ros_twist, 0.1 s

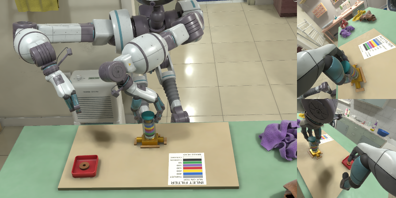R 734 -469 201, -3 23 -97, 98 18 1, 30, tips 24 24 133, 25 93 135, 8 54 93. L 806 -195 140, -1 0 -100, -8 -100 0, 46, tips 22 -26 153, 34 -92 154, 9 -93 154. Camera 2145 -396 1103, -83 13 -54, 20 98 -8

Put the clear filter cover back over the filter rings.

right_twist: {linear: {x: 0.000, y: 0.000, z: 0.000}, angular: {x: 0.00, y: 0.00, z: 0.00}}
right_gripper: {position: 0.030}
right_thumb: {thumb_x: 0.000, thumb_y: 0.000, thumb_z: 0.000}
right_index: {index_x: 0.000, index_y: 0.000, index_z: 0.000}
right_middle: {middle_x: 0.000, middle_y: 0.000, middle_z: 0.000}
left_twist: {linear: {x: -0.003, y: 0.005, z: -0.003}, angular: {x: 0.01, y: 0.00, z: -1.00}}
left_gripper: {position: 0.031}
left_thumb: {thumb_x: 0.000, thumb_y: 0.000, thumb_z: 0.000}
left_index: {index_x: 0.000, index_y: 0.000, index_z: 0.000}
left_middle: {middle_x: 0.000, middle_y: 0.000, middle_z: 0.000}
